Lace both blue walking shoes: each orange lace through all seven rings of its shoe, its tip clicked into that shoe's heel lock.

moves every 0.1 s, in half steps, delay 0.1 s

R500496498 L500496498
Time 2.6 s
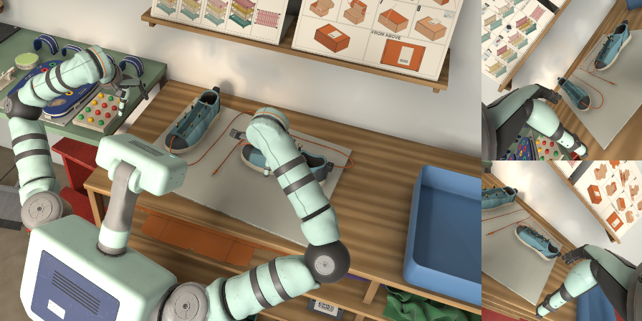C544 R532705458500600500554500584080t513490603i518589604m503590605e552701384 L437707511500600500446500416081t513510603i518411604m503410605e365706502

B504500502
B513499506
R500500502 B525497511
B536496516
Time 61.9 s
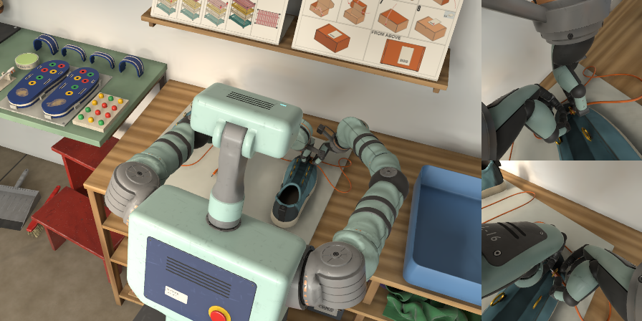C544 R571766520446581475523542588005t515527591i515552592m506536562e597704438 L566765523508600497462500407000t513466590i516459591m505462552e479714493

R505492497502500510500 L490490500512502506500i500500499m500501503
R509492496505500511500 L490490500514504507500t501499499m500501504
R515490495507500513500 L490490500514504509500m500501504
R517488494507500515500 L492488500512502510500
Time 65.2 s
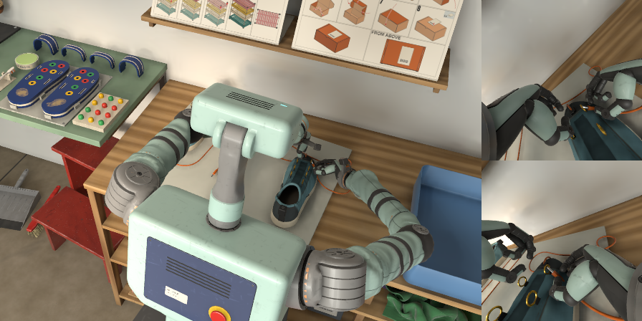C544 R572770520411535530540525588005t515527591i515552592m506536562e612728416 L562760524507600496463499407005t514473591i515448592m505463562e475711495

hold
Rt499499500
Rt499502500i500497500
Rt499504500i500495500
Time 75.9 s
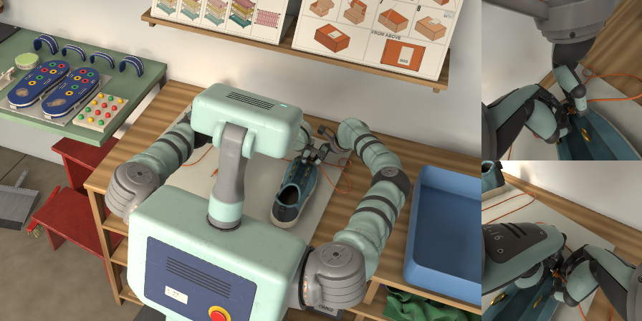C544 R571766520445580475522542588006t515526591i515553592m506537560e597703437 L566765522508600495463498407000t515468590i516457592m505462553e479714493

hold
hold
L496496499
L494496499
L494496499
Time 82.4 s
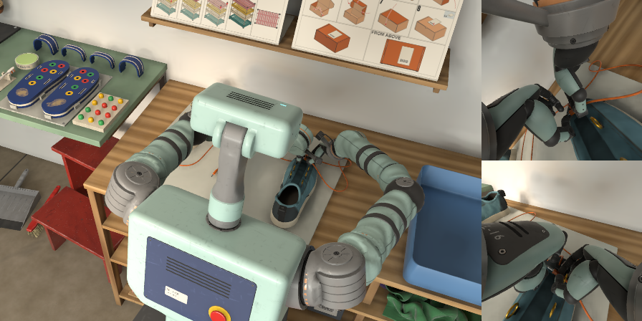C544 R566765521436576495527530592000t515532590i516546592m506537556e604705432 L562762524497599513458511410006t514475590i515448592m506464558e478712494

Rt502512493i502488492 L496490499m500500502
R498496498 L492484500m500500502
R496494499t502513492i503487491m500501499 L488480501
R492492500 L484478502
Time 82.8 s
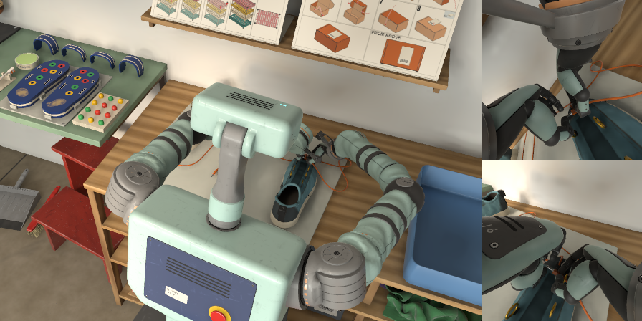C544 R566765521436576495527530592000t515532590i516546592m506537555e604705432 L561761524497599513458511410005t514474590i515448592m506464562e477711494

R487488505 L477474507
R483484508t502514491i503486490m500500499 L470472511e476482512
R481484506 L470474511
R485486505 L472478510
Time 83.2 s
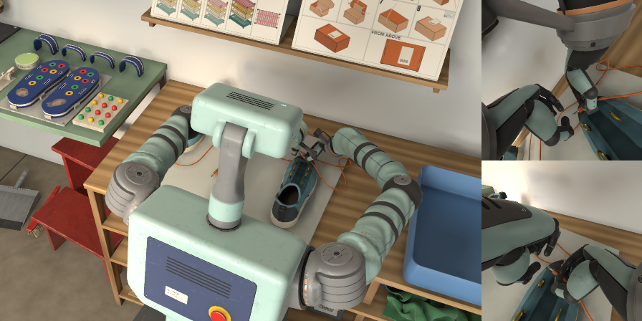C544 R564763523436576495527529592000t515532590i516546592m506538554e603704433 L557756526497599513458511410005t514474590i515448592m506464562e473708496

R487486505 L476482510
R487488505t502515491i503485489m500500499 L476486510
R485490505 L474488510
R482490504498502498500 L473490508
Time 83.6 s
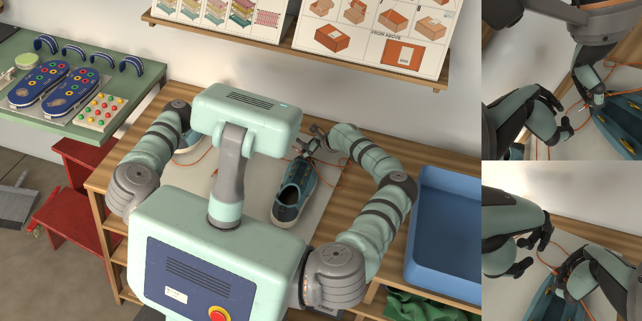C544 R561761525436576494527530592000t515532590i516546592m506537554e601703435 L551753529497599513458511410005t514474590i515448592m506464562e467706498

R487488495492506490500e479470515 L480496504497500495500
R494486483485512481500 L489502496493500487500
R497484478482514475500 L492504492492500483500
R499484478482514473500 L492508492492500483500
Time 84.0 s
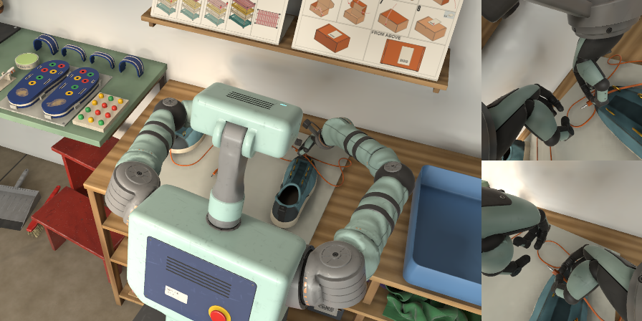C544 R559760524441580493534533588000t515532590i516546592m506537553e597696437 L547752530502599511458510410005t514474590i515448592m506464562e462706499

R499486478482514473500 L492508494492498483500
R499488478482514473500 L492508494491498486500
R500488482482508473500 L492506494491500486500
R503492485482500473500 L492506492492500483500
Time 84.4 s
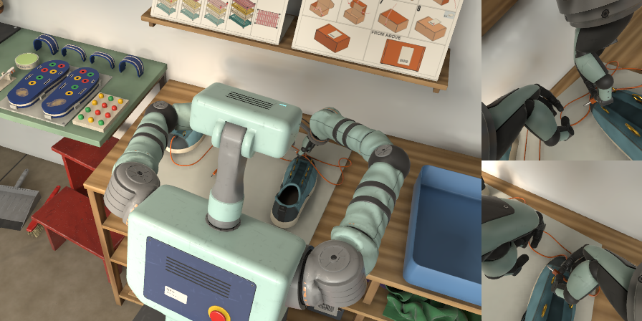C544 R559758519456589486550537579000t515532590i516546592m506537553e591686440 L546755529513599504460509409005t514474590i515448592m506464562e456709499

R506496488484492473500 L492508492492500483500
R508500490486486472500 L494508491492500483500
R510500492486482472500 L492506494493500485500
R510502492486482472500 L492508492491500486500
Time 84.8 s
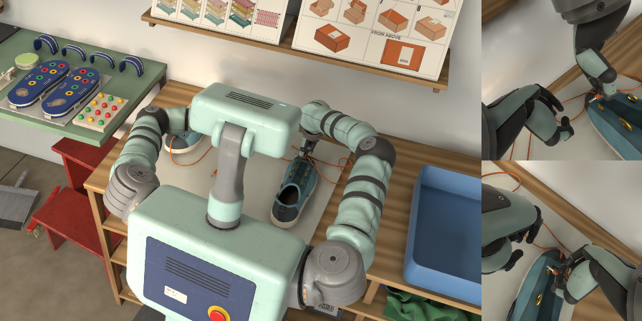C544 R561758517476593473554536576000t515532590i516546592m506537553e584684443 L545757527526597498461508408005t514474590i515448592m506464562e450713499

R510504492486482474500 L494508491490500484500
R509504494486484476500 L494508493492498483500
R505508497492490483500 L494506493493498485500
R504510499496496493500 L494506491493500485500
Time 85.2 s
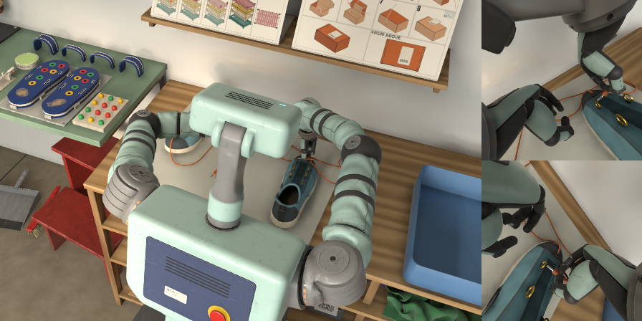C544 R564759515498592461550535579000t515532590i516546592m506537553e577686446 L544759526537593492463506407005t514474590i515448592m506464562e444717498

R504506499499498496500
hold
hold
hold
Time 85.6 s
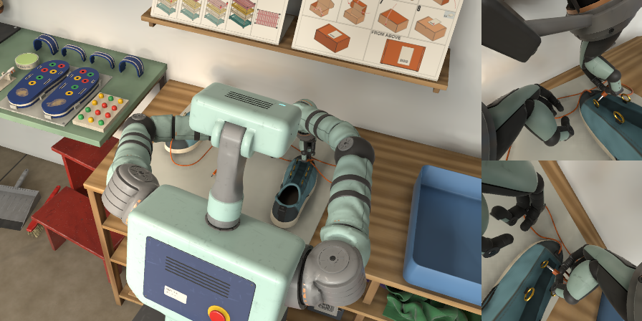C544 R565761516503591459550534580000t515532590i516546592m506537553e575688447 L543760525543590488463506407005t514474590i515448592m506464562e441719497

L500498498500500498500
hold
hold
hold
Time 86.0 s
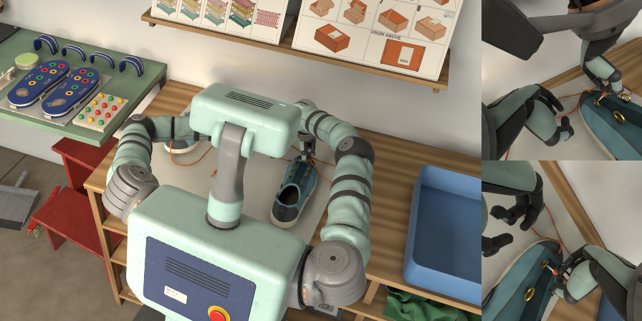C544 R565761516503591459550534580000t515532590i516546592m506537553e575688447 L543761525544589488463506407005t514474590i515448592m506464562e441719497

hold
L501496496
R503498495 L503496495e507492503
Le509492502
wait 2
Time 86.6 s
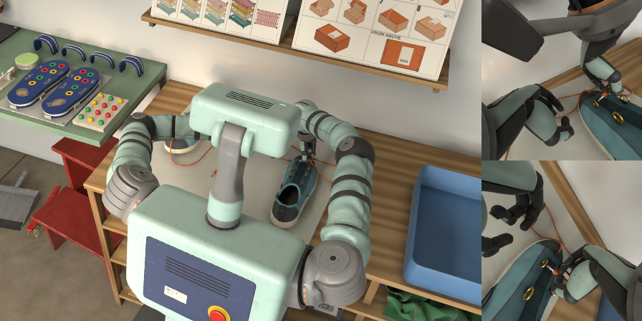C544 R565761516503591459550534580000t515532590i516546592m506537553e575688447 L543760525544589488463506407005t514474590i515448592m506464562e441718497

hold
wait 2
R500500498502498508500 L511498493501500504500
R496506499504496516500 L520498489501500506500
R494508499507498523500 L524500488503502505500
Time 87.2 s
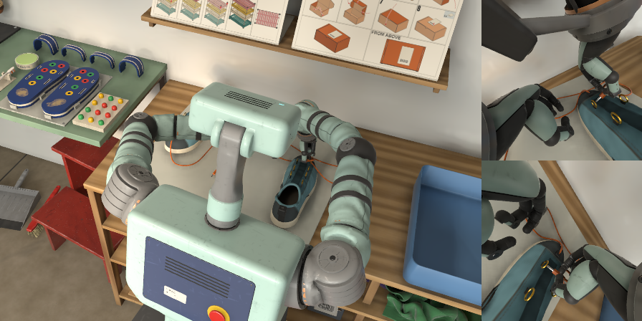C544 R564762516500592460547535581000t515532590i516546592m506537553e576689447 L545761524542590488463505407005t514474590i515448592m506464562e443718497

R492508500510500526500 L524500488504502507500
R494506499512500524500 L523500491502500508500
R496502499509500521500e523506493 L521498491501500506500
R496500499505500513500 L513496493
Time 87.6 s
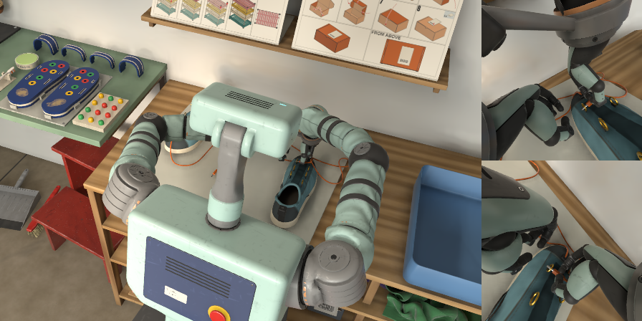C544 R562764517484593467541537584000t515532590i516546592m506537553e583690444 L550762523537592489462505408005t514474590i515448592m506464562e449718498

L505498495
L502496498502500500500
hold
hold
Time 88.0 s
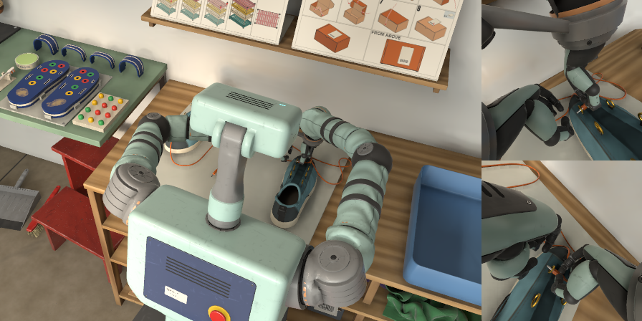C544 R562764517480593468539537584000t515532590i516546592m506537553e584690444 L551762522537592490462505408005t514474590i515448592m506464562e451718498

hold
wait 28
R499496496501500504500 L501498496
R497496497503500505500 L505500495500500502500
R495498497505500511500 L509504494501500504500
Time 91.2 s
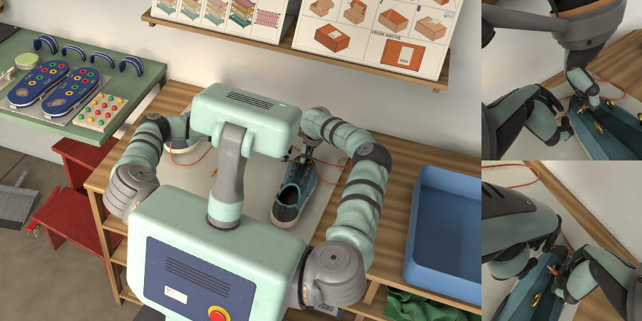C544 R562764517480593468539538584000t515532590i516546592m506537553e585690444 L551762522537592490462506408005t514474590i515448592m506464562e451718498

R496500499505500515500 L513506493
R496500499505500515500 L515506493503500503500
R494498499505500511500 L513504493
L509502494500500502500
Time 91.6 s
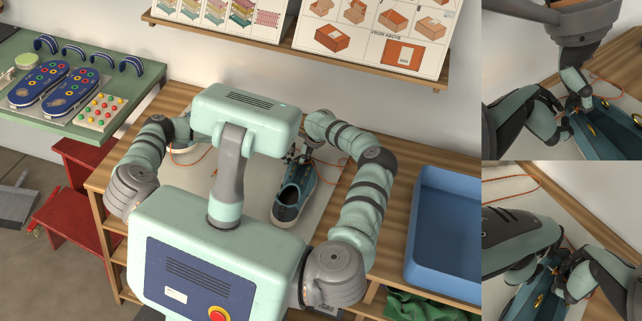C544 R560765518471591471535538586000t515532590i516546592m506537553e588691442 L554764521534593491462505408005t514474590i515448592m506464562e455719498

R499496496502500502500 L503502495
R499496496
hold
hold
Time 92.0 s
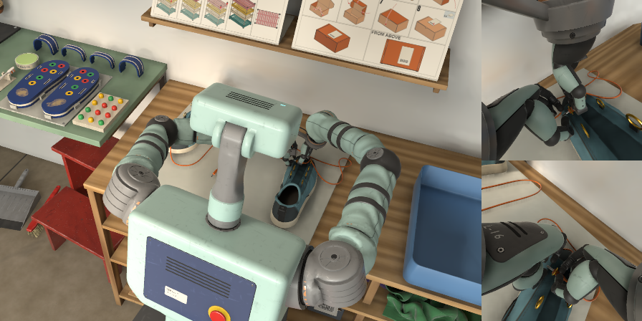C544 R560765518468591473534537586000t515532590i516546592m506537553e589692442 L555765520534594491462505408005t514474590i515448592m506464562e456720497

hold
hold
hold
R498498498
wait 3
Rt502513492i503486491
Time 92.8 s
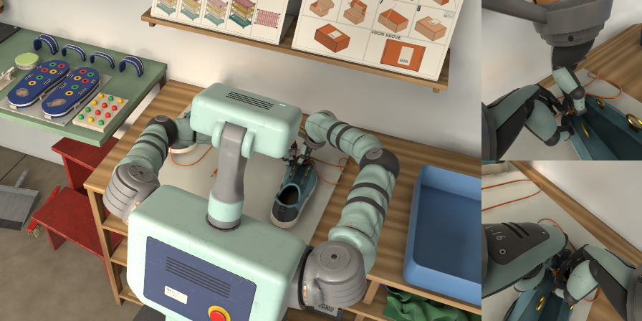C544 R560765518468591473534537586000t515532590i516546592m506537553e589692442 L555765521534594491462505408005t514474590i515448592m506464562e456720497

Rt501509495i502490494m500501499
Rt500507497i501492496 L500498498
Li500501500
Rt501507496 L500498498t500496500i500505500
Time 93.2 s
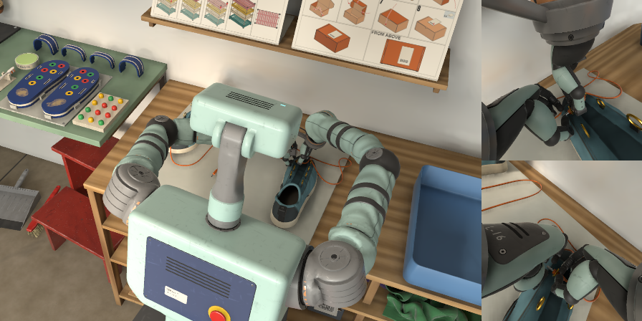C544 R560765518469591473534537586000t515531591i515546592m506538552e589692442 L555765521534594491462505408005t514474590i515448592m506464562e456720497

Ri502492495
L500498498t500496500i501505500
Lt500497500i501505499
Lt500502500i501505499
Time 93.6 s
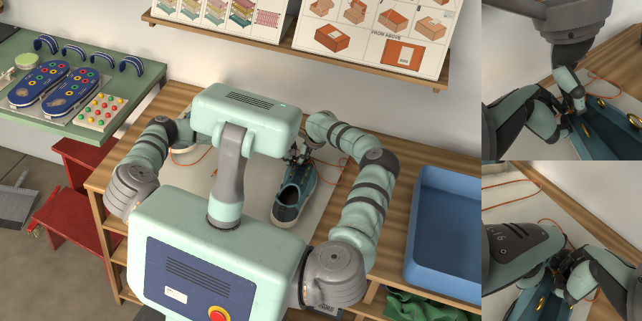C544 R560765518469591473534537586000t515531591i517546592m506538552e589692442 L555765521534594491462505408000t514470590i516453592m506464562e456720497

R499496496 Lt500501499i500501499
Lt500498498i500502498m500500498
Lt501492497i501506497m500500497
L500496498t501492497i501506497
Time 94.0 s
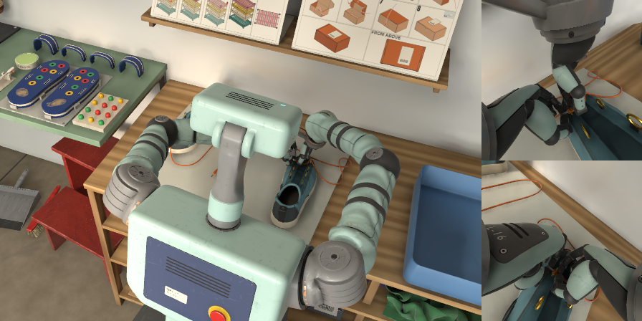C544 R560765518468591473534537586000t515531590i518545592m506538552e589692442 L555765521534594491462505408000t514470589i516456590m506463561e456720497

Lm500500497
Lt501494497i501506497m500500497
Lt501496498i501504498
Lt500498500i500502500m500500497
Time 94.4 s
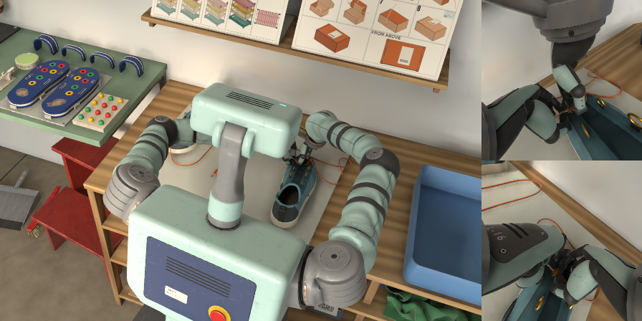C544 R560765518468591473534537586000t515531590i518546592m506538552e589692442 L555765521534594491462505408000t515467589i516458590m506463558e456720497

hold
Lm500500498
Lt501497499i501503499m500499499
Li501503498
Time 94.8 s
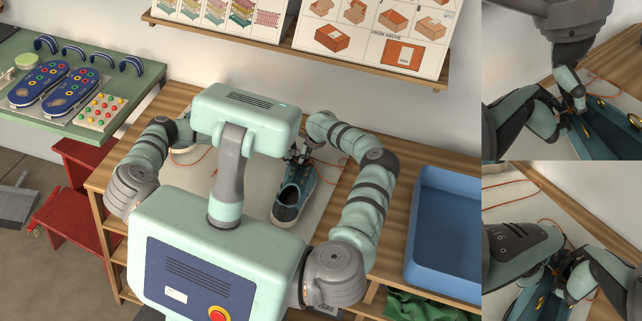C544 R560765518468591473534537586000t515531590i518546593m506538552e589692442 L555765521534594491462505408000t514467590i516458591m506463555e456720497

hold
hold
hold
hold
Li500502499
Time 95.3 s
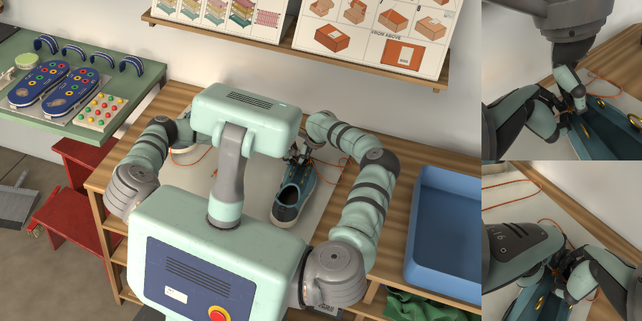C544 R560765518468591473534537586000t515531590i518546593m506538552e589692442 L555765521534594491462505408000t514467590i517458591m506462555e456720497

Lt500499500i500501500
Lt500501500i500499500
Rt502507497m500499501 Lt500502500
Lt500502500i500498500
Lt500503500i500498500
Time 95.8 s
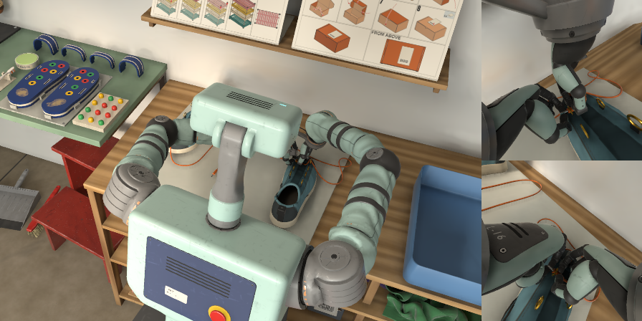C544 R560765518468591473534537586000t515531590i518546593m506538552e589692442 L555765521534594491462505408000t514468591i517457592m506462555e456720497

Lt500506500i499491500m500500502
Lt501508500i499490499m500501504
Lt501505500i499493500m500500505
Lt500501500i499498500m500500505
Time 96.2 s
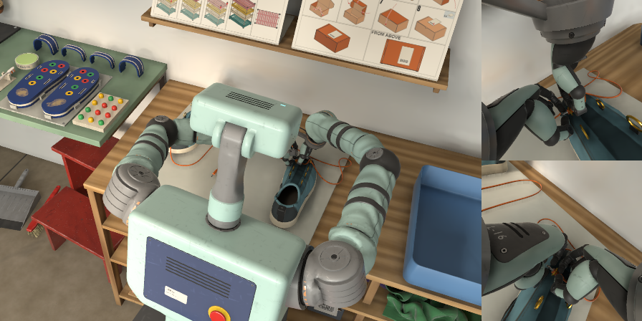C544 R560765518468591473534537586000t516531590i518545592m506537553e589692442 L555765521534594491462505408005t514474591i516450592m506463557e456720497

Lt500498500
L500498498
L500500498t500498500m499501501
hold
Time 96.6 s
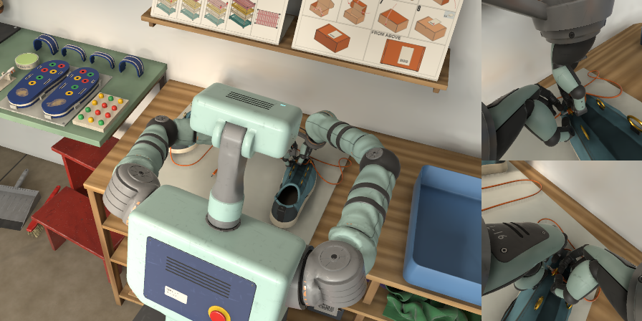C544 R560765518468591473534537586000t516531591i518545592m506537553e589692442 L555765521534594491462505408007t515475591i515447592m506463561e456720497

Rt502508496
Lt500498500i500503500
Lt500497500i500505500
Lt500496500
Li501505500
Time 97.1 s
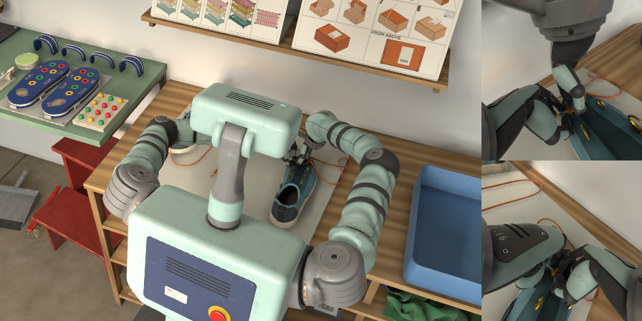C544 R560765518468591473534537586000t516531591i518545592m506537553e589692442 L555766521534594491462505408003t515472591i515450592m505464562e456720497

Lt500497500i501505500
Lt500497500i501505500
Lt500496500i500504500
Lt500501500i500501500
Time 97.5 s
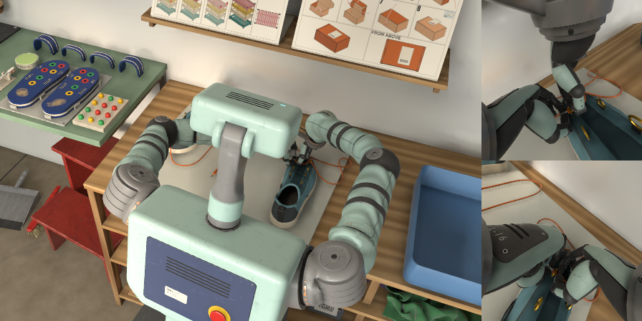C544 R560765518468591473534537586000t516531591i518545592m506537553e589692442 L555766521534594491462505408000t515469591i516455592m505464562e456720497

Lt500499498i500502498
Lt501496497i501504497m501500498
Lt500497498i500502498m501500497
Lt500497499i500503499
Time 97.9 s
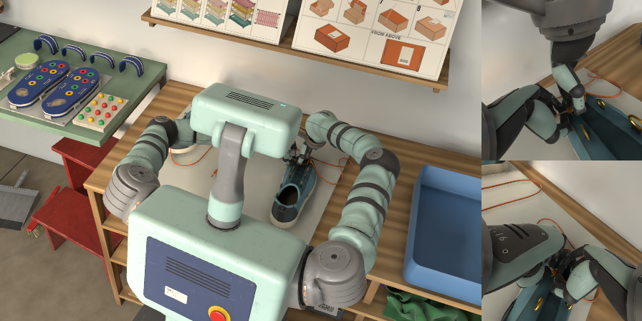C544 R560765518468591473534537586000t516531591i518545592m506537553e589692442 L555766521534594491462505408000t515468590i516458591m505464561e456720497

Lm500500497
Lm500500497
Lt501496499i501503499
L497494497m500500498
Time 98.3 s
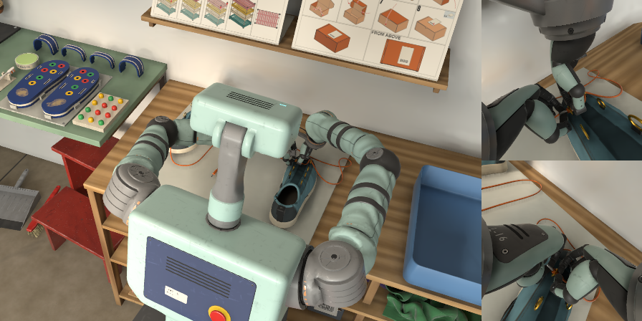C544 R560765518468591473534537586000t516531591i518545592m506537553e589692442 L555766521534594491462505408000t514467590i516459591m506464557e456720497

Lm500499498
Li500504498
Lt501496498
hold
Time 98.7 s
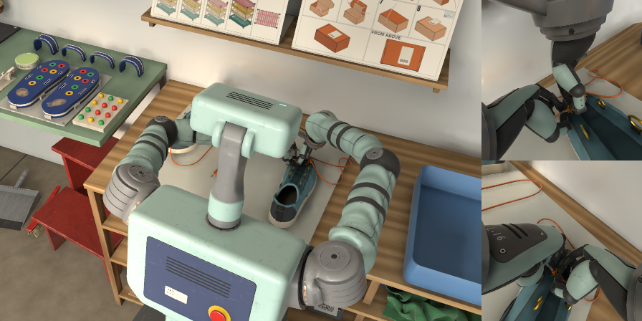C544 R560765518468591473534537586000t516531591i518545592m506537553e589692442 L555766521534594491462505408000t515467591i516459592m506463555e456720497

hold
Li501503498
Lt500498499i500500499m500500504
Lt500500499i500498500
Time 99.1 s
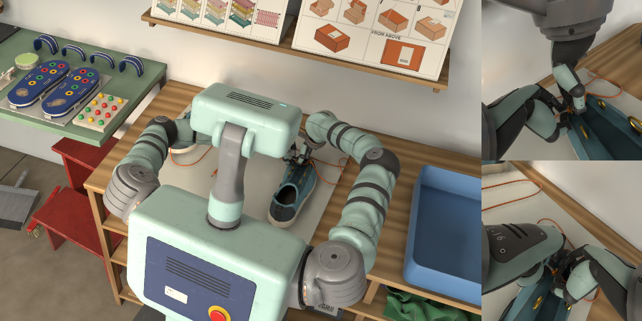C544 R560765518468591473534537586000t516531591i518545592m506537553e589692442 L555766521534594491462505408000t515467591i516459592m506463555e456720497

Lt500501500i499497501
Lt500502500i499497500m500500501
Lt500503500i499497500
Lt500504500i499496500
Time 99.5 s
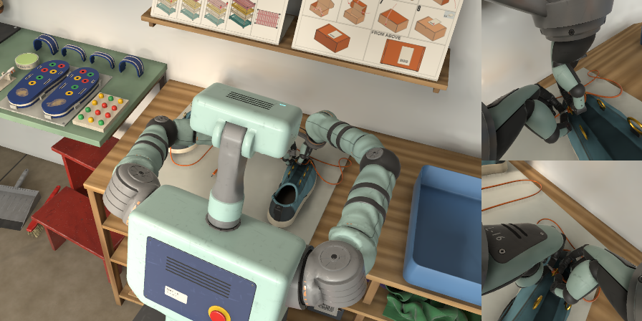C544 R560765518468591473534537586000t516531591i518545592m506537553e589692442 L555765521534594491462505408000t514468591i516455592m506463559e456720497

Lt500508500i499493500m500500501
Lt500506500m499500502
Lt500503500
L500496498t500499500m500500502
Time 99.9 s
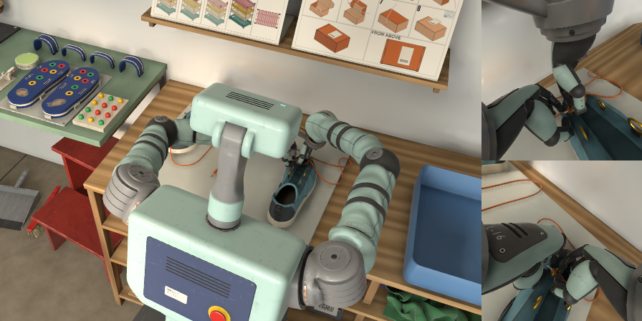C544 R560765518468591473534537586000t516531591i518545592m506537553e589692442 L555765521534594491462505408006t514475591i515449592m505463560e456720497

L498492498
L494488499m500500502
L490486500
L490486500
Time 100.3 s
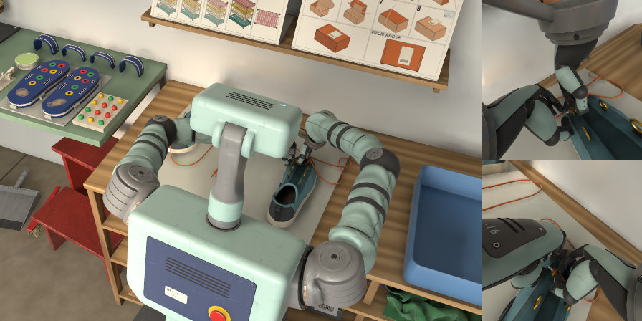C544 R560765518468591473534537586000t516531591i518545592m506537553e589692442 L554764521534594491462505408005t514474591i515448592m505463562e455719497

L492488500
hold
hold
L500496498
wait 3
